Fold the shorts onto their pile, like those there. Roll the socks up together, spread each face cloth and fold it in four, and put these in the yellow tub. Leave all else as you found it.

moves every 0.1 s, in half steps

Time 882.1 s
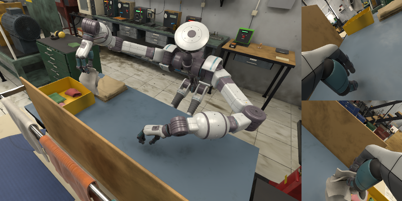C537 R412614469499600501464500407003t523546653i530570655m506569654e428613595 L504687399479598505596521480024t522464653i530420654m506419654e649647413

R608508450e503492472
R606510450e504486465
R603512452
R600510452
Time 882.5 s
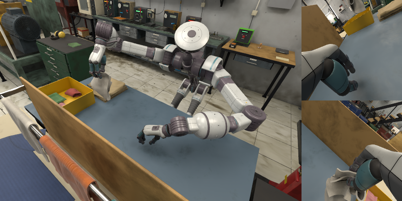C537 R433616459499600501464500407003t523546653i530570655m506569654e429611588 L504687399479598505596521480024t522464653i530420654m506419654e649647413

R596516457
R592518458e507490459
R586524461
R585530460
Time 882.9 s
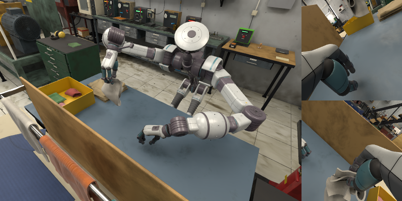C537 R449620452499600501464500407003t523546653i530570655m506569654e430610579 L504688399479598505596521480024t522464653i530420654m506419654e649647413

R583538461
R582544463e507502459
R580550464
R576552465
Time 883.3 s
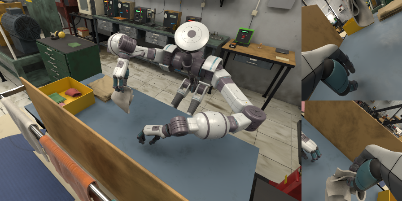C537 R467630443499600500464500407003t523546653i530570655m506569654e431610570 L504687399479598505596521480024t522464653i530420654m506419654e649647413

R568550468
R554542474
R539532483e507500476
R527522490e504502484
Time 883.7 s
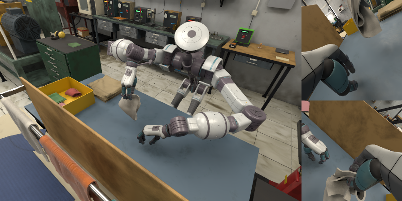C537 R477638438499600500464500407003t523546653i530570655m506569654e433612562 L504688399479598505596521480024t522464653i530420654m506419654e649647413

R514510494e501502493
Re500504497
hold
hold
